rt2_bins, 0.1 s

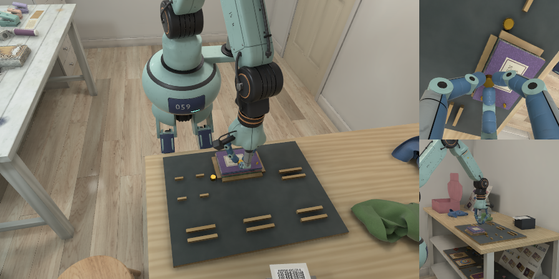R 437 99 80, 0 -1 -100, -99 10 0, 11, tips 0 -14 146, 11 6 146, -12 7 146. Base. Camera 848 -93 615, -68 16 -72, 19 98 4

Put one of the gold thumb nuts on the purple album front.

0 125 140 128 129 128 141 255 128 128 128 128 128 128 128 128 128 128 128 128
